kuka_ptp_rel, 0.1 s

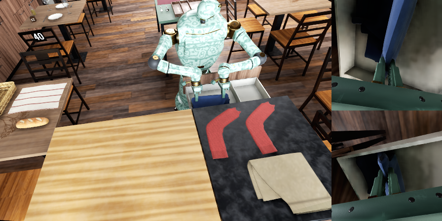R joints 107 31 -108 113 -140 86 -27, 531 -111 716, 26 0 -96, -96 0 -26, 8. L joints 86 29 -83 110 91 -111 25, 533 90 715, 26 1 -97, -97 0 -26, 8. Torso joints 147. Base. Camera 1580 -349 1780, -68 0 -74, 10 99 -9

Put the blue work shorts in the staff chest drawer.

R: PTP_REL {A1 -0.52, A2 -0.12, A3 -0.60, A4 0.67, A5 -1.39, A6 0.09, A7 1.13}
R: GRIP(5.2)
L: PTP_REL {A1 -0.51, A2 0.19, A3 -0.39, A4 0.69, A5 -0.67, A6 0.10, A7 0.57}
L: GRIP(5.0)
